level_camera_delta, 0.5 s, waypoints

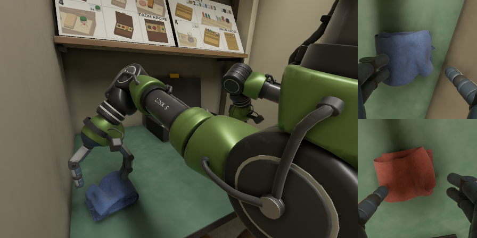R 209 268 561, -12 99 -4, -81 -12 -58, 85, tips 0 -51 146, 12 50 147, -12 50 147. L -173 268 345, -8 100 -6, -82 -10 -56, 82, tips 0 50 146, 12 -49 147, -12 -49 147. Base. Camera 355, 1 31 95, 100 -4 0

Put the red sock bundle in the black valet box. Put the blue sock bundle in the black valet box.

R509496506508497493537t500480500i500521499m500521499 L514495510506500491537t500520500i500479500m500480500 B500500500
